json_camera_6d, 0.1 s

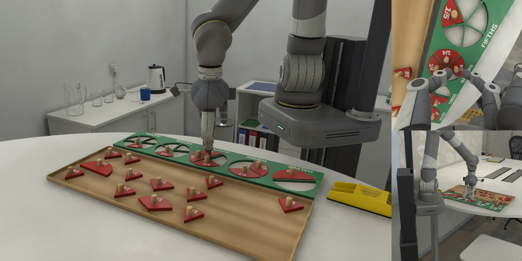R 37 27 888, 0 91 40, 15 -40 90, 19, tips 0 -22 175, 30 124 157, 0 20 178, -30 124 158. Base. Camera 393, 1 -94 -35
{"arm": {"position": [0.037, 0.027, 0.888], "rotation": [-0.989, -0.055, 0.136, 0.147, -0.401, 0.904], "gripper": 0.019, "thumb": [0.000, -0.022, 0.175], "index": [0.030, 0.124, 0.157], "middle": [0.000, 0.020, 0.178], "ring": [-0.030, 0.124, 0.158]}, "base": [0.000, 0.000, 0.000]}

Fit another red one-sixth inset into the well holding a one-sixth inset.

{"arm": {"position": [0.037, 0.024, 0.863], "rotation": [-0.982, -0.071, 0.176, 0.190, -0.397, 0.898], "gripper": 0.020, "thumb": [0.000, -0.023, 0.175], "index": [0.030, 0.125, 0.157], "middle": [0.000, 0.020, 0.178], "ring": [-0.030, 0.125, 0.157]}, "base": [0.000, 0.000, 0.000]}
